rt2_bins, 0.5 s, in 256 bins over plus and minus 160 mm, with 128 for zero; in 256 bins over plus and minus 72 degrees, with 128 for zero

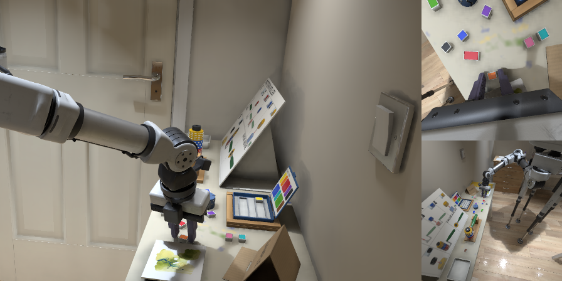R 549 -328 20, 28 17 -94, 50 -86 0, 28. Base. Camera 95 -898 464, 63 71 -31, 76 -64 9

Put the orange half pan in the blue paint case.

0 129 128 137 128 128 128 255 128 128 128
